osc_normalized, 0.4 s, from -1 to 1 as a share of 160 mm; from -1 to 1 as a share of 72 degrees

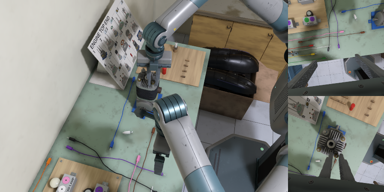R 627 59 1042, 0 0 -100, -97 -23 0, 20. L 505 376 1100, 0 0 -100, 1 -100 0, 128. Base. Camera 467 737 1924, 16 -55 -82, -96 -29 0

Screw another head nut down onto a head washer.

[0.000, 0.000, 0.000, -0.001, 0.002, 0.715, 0.69, 0.000, 0.000, 0.000, 0.000, 0.000, 0.000, -0.99, 0.000, 0.000, 0.000]
